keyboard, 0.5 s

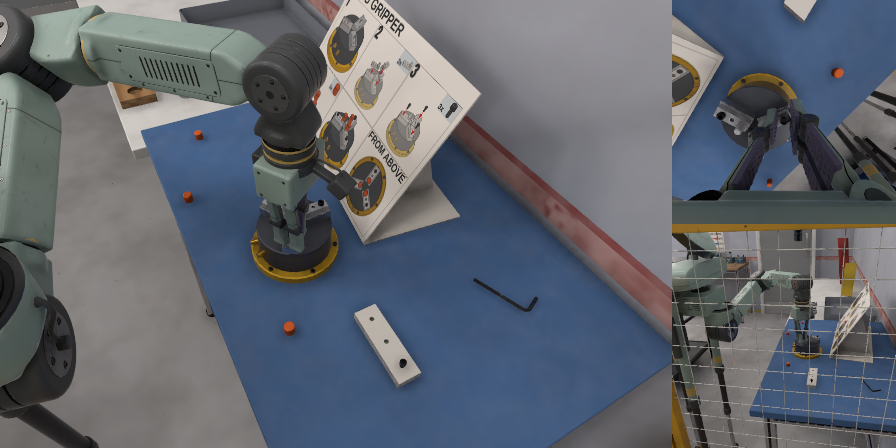R -42 499 421, 0 100 0, -47 0 -88, 15. Camera 601, 3 75 66, 100 -4 0

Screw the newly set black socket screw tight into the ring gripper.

> d1 r1 w2 q18 x8
